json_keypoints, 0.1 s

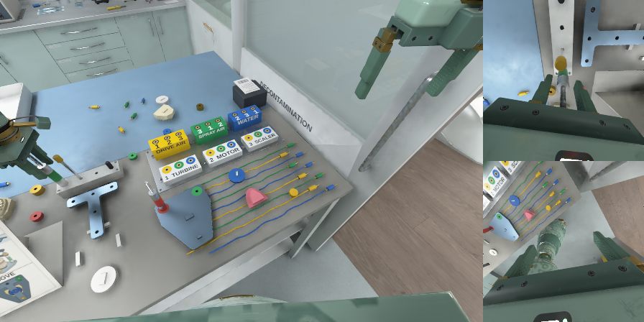R 386 -276 407, 0 0 -100, 0 -100 0, 110. L 489 530 124, -1 0 -100, -98 -18 1, 42. Base. Head -4 51. Camera 107 -5 592, 62 -4 -78, -6 -100 0
{"right": {"points": [386.8, -276.1, 526.5, 386.4, -211.1, 406.5, 386.4, -341.1, 406.5]}, "left": {"points": [490.2, 529.3, 244.3, 458.6, 524.0, 124.5, 520.0, 535.3, 124.0]}, "base": [0.0, 0.0, 0.000], "head": [-0.064, 0.897]}

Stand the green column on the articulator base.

{"right": {"points": [386.8, -276.2, 526.5, 386.4, -211.3, 406.5, 386.4, -341.3, 406.6]}, "left": {"points": [490.1, 529.0, 236.4, 458.9, 523.7, 116.5, 520.3, 535.1, 116.3]}, "base": [-0.1, 0.0, 0.000]}
